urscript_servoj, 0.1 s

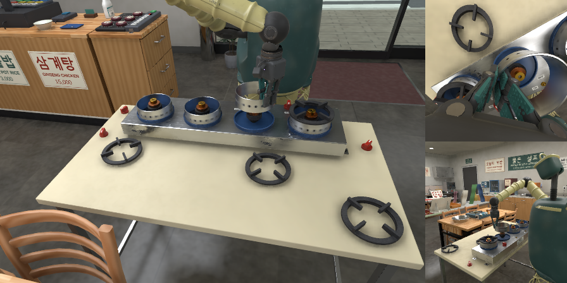R joints 127 29 64 123 -64 -69 127, 551 -1 195, -1 -1 -100, -71 -71 1, 7. Torso joints 523. Base. Camera 1365 30 665, -75 -22 -62, -23 97 -6
servoj([2.2224, 0.5040, 1.1196, 2.1454, -1.1225, -1.2116, 2.2101])
rq_move(239)
set_torso([0.523])
set_base([0.000, 0.000, 0.0000])

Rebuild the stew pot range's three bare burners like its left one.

servoj([2.2172, 0.4981, 1.1107, 2.1458, -1.1267, -1.2068, 2.2118])
rq_move(255)
set_base([0.000, 0.000, 0.0001])
